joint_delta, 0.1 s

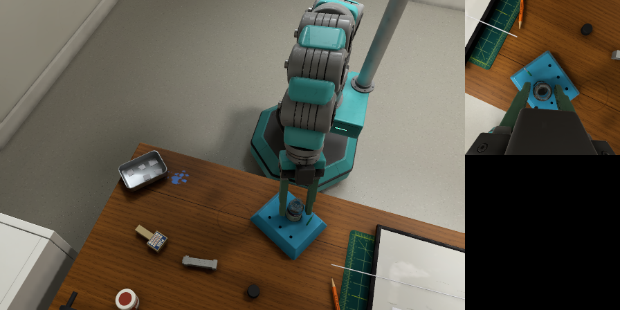R joints 7 10 -2 9 12 31 -23, 696 8 56, 35 12 -93, 35 -94 1, 43. Torso joints 209. Camera 1046 -22 774, -51 -16 -84, -31 95 1

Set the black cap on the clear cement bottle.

R501501502488498515504500
